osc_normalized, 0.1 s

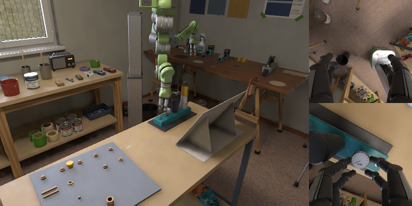R 82 -478 95, 0 0 -100, -33 -94 0, 39, tips 18 -27 147, 18 28 147, -18 18 145, -18 -20 145. L 415 457 233, 0 0 -100, 0 -100 0, 126, tips 18 74 147, 18 -74 147, -18 -74 147, -18 74 147. Base. Camera -43 -1734 751, 4 90 -44, 100 -4 2

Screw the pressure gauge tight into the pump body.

[0.003, 0.003, 0.000, 0.000, 0.000, 0.006, 0.41, 0.000, -0.011, -0.003, 0.000, 0.013, 0.000, 0.000, -0.011, -0.004, 0.000, 0.010, -0.004, 0.000, 0.000, 0.000, 0.000, 0.000, 0.000, -1.00, 0.000, 0.000, 0.000, 0.000, 0.000, 0.000, 0.000, 0.000, 0.000, 0.000, 0.000, 0.000, 0.000, 0.000, 0.000]
